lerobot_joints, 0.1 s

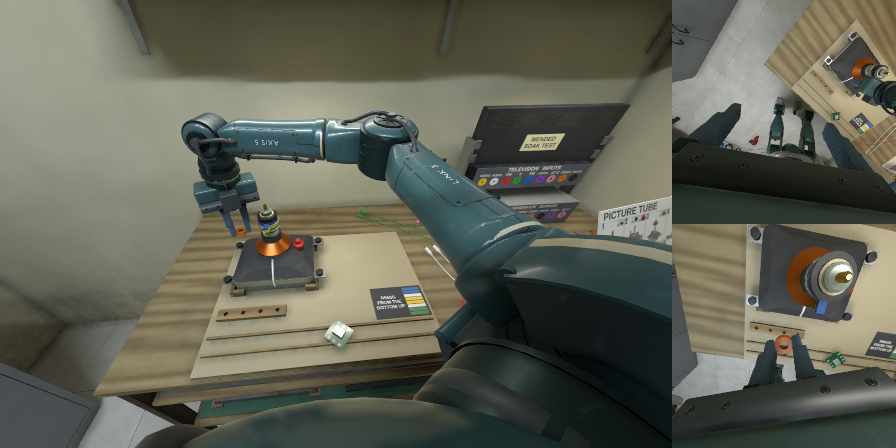R joints 97 20 -94 71 -83 90 58, 552 -91 253, 1 0 -100, -12 -99 0, 21. L joints 146 11 -139 47 -31 108 -159, 500 182 564, 0 0 -100, 0 -100 0, 110. Torso joints 422. Base. Head -34 39. Camera 100 -49 582, 64 -44 -62, -57 -82 0
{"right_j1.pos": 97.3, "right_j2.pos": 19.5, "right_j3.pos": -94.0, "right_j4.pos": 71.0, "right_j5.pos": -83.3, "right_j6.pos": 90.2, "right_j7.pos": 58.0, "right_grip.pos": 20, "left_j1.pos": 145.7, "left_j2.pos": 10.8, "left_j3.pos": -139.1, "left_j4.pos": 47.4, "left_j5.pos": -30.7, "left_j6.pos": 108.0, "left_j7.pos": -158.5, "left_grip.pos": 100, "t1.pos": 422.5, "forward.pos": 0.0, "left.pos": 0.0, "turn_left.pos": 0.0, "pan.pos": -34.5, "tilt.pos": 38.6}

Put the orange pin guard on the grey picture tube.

{"right_j1.pos": 98.9, "right_j2.pos": 20.9, "right_j3.pos": -93.1, "right_j4.pos": 63.8, "right_j5.pos": -82.8, "right_j6.pos": 93.2, "right_j7.pos": 42.1, "right_grip.pos": 14, "left_j1.pos": 145.7, "left_j2.pos": 10.8, "left_j3.pos": -139.1, "left_j4.pos": 47.4, "left_j5.pos": -30.7, "left_j6.pos": 108.1, "left_j7.pos": -158.5, "left_grip.pos": 100, "t1.pos": 422.5, "forward.pos": 0.1, "left.pos": 0.1, "turn_left.pos": 0.0, "pan.pos": -34.4, "tilt.pos": 38.6}
